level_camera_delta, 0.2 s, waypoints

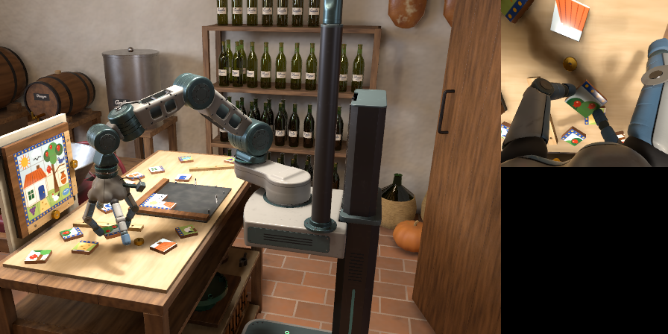R -389 613 1153, -1 100 0, -84 -1 -54, 49, tips 0 -33 157, 124 0 137, 0 35 157, -126 0 136. Base. Camera 1510, 0 35 94, 100 0 0

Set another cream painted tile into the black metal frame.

R516500566499547499486t500512496i502500498m500477491r499500499 B500500500
